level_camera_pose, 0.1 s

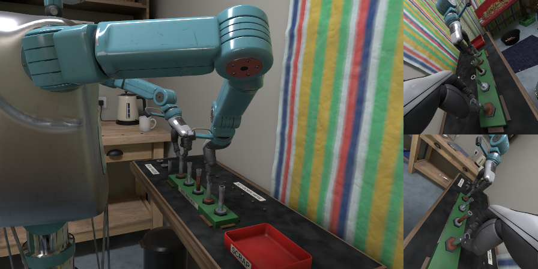R 36 304 848, 1 100 0, -14 0 99, 4, tips 16 33 124, 16 59 125, 7 44 64. L -61 305 1051, 0 100 0, -76 0 65, 3, tips 15 -34 124, 16 -60 125, 6 -44 64. Base. Camera 422, 1 21 98, 100 -4 0
R509576462501600500486500599004t500500500i500500500m500500500 L485576513500600500424500565003t500500500i500500500m500500500 B500500500

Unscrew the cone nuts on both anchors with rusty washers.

R509576462501600500466500594000t500511497i501490496m500500499 L485576513500600500413500549001t502489497i502510497m500500499
